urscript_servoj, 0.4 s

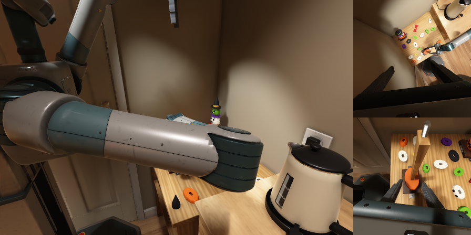R joints 81 37 -103 124 -117 51 20, 497 -22 98, 13 47 -87, 96 -27 -1, 68. L joints 152 -16 147 48 33 109 140, 612 179 713, 6 -3 -100, -48 -88 0, 128. Torso joints 713. Base. Camera 253 -659 577, 36 85 -38, 92 -40 -3
servoj([1.4064, 0.6411, -1.8026, 2.1591, -2.0356, 0.8853, 0.3433]) # right
rq_move(120) # right
servoj([2.6489, -0.2800, 2.5620, 0.8376, 0.5725, 1.8949, 2.4359]) # left
rq_move(0) # left
set_torso([0.713])
set_base([0.000, 0.000, 0.0000])

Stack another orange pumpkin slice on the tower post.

servoj([1.4765, 0.5467, -1.6900, 2.2489, -1.9641, 1.3878, 1.1509]) # right
servoj([2.6473, -0.2795, 2.5619, 0.8345, 0.5726, 1.8956, 2.4372]) # left
set_base([0.000, 0.000, -0.0002])
